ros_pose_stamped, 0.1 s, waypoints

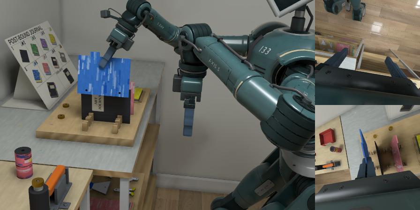R 611 15 243, 49 17 -85, 2 -98 -18, 2. L 320 305 201, -1 -2 -100, 0 100 -2, 110. Base. Camera 315 1182 586, 9 -92 -37, -99 -12 5
right_pose: {position: {x: 0.6106, y: 0.0150, z: 0.2435}, orientation: {x: -0.963, y: 0.013, z: -0.254, w: 0.089}}
right_gripper: {position: 0.0020}
left_pose: {position: {x: 0.3203, y: 0.3053, z: 0.2010}, orientation: {x: -0.001, y: -1.000, z: 0.010, w: 0.003}}
left_gripper: {position: 0.1100}
base: {forward: 0.0000, left: 0.0000, turn_left: 0.000}

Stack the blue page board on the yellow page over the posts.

right_pose: {position: {x: 0.6120, y: -0.0429, z: 0.2878}, orientation: {x: -0.941, y: 0.049, z: -0.246, w: 0.227}}
right_gripper: {position: 0.0002}
left_pose: {position: {x: 0.3209, y: 0.3043, z: 0.2012}, orientation: {x: -0.001, y: -1.000, z: 0.009, w: 0.003}}
base: {forward: -0.0003, left: -0.0006, turn_left: 0.000}
